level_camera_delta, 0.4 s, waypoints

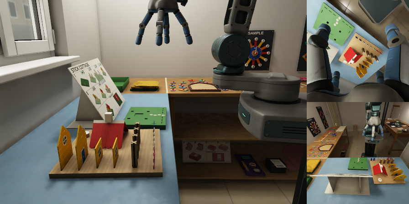R 36 14 821, 0 100 0, -20 0 -98, 160, tips 0 -93 158, 93 0 158, 0 93 158, -93 0 158. Base. Camera 382, 0 29 96, 100 1 0

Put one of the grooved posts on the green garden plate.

R501499499 B555503571
